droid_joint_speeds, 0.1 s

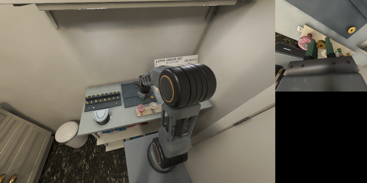R joints 0 9 125 0 45 -41, 412 1 107, 0 0 -100, 65 -76 0, 26. Torso joints 488. Base. Camera 17 147 664, 65 -16 -75, -24 -97 0

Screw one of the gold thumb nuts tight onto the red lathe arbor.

[-0.12, -0.23, 0.18, 0.00, 0.06, -0.58, 1.00, 0.000, 0.000, 0.000, 0.00]
